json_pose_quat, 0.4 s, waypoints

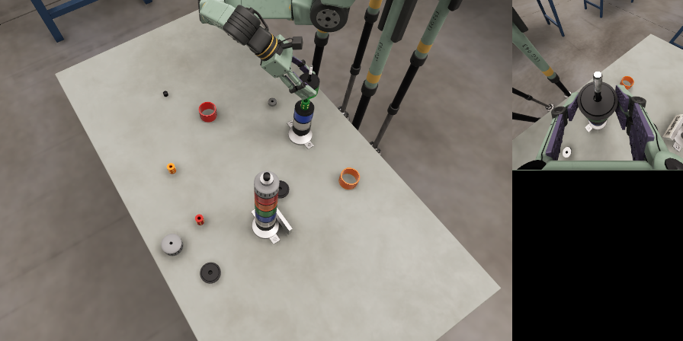R 435 176 264, -53 48 -70, 68 74 0, 57. Base. Camera 919 698 1117, -23 -39 -89, -84 54 -1
{"arm": {"position": [0.435, 0.176, 0.264], "rotation": [0.359, -0.335, -0.860, -0.137], "gripper": 0.057}, "base": [0.000, 0.000, 0.000]}

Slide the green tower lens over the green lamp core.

{"arm": {"position": [0.435, 0.176, 0.201], "rotation": [0.356, -0.336, -0.861, -0.137], "gripper": 0.052}}
